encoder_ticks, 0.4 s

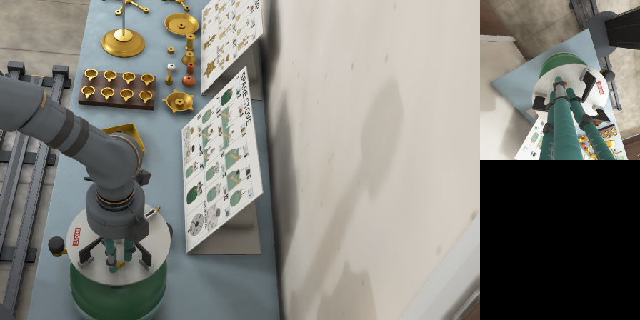R joints 47 -46 20 108 -16 60 57, 506 -121 294, 1 0 -100, -96 -27 -1, 27. Torso joints 831. Camera 568 -783 1391, 13 64 -76, 99 -3 15
2588,1521,2276,3280,1868,2725,2702,27,831

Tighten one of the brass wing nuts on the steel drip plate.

2617,1481,2288,3262,1864,2736,2103,27,831
